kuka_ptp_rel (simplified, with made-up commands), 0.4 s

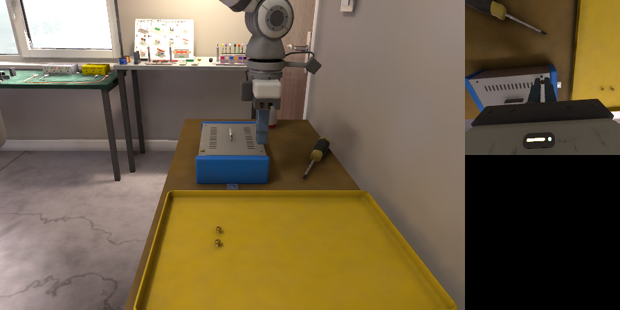R joints -35 58 70 0 52 -166, 613 388 93, 0 0 -100, 35 -94 0, 7. Torso joints 506. Camera 754 -218 332, -29 86 -41, 95 32 2

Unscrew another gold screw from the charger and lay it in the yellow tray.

PTP_REL {A1 2.98, A2 -5.39, A3 8.06, A4 -0.07, A5 -2.31, A6 34.72}
GRIP(0.0)
